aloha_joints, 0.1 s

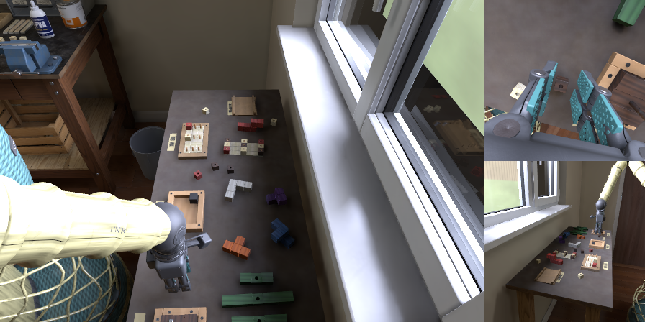R joints 168 43 -23 136 -72 -34 55, 439 -474 53, 1 0 -100, -41 -91 -1, 31. Torso joints 554. Base. Camera 400 -803 779, 36 58 -73, 86 -52 1
[2.929, 0.752, -0.402, 2.366, -1.255, -0.587, 0.958, 0.28, 0.554, 0.000, 0.000, 0.000]

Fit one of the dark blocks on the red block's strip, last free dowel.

[2.867, 0.720, -0.398, 2.361, -1.255, -0.522, 0.932, 0.28, 0.555, 0.000, 0.000, 0.000]
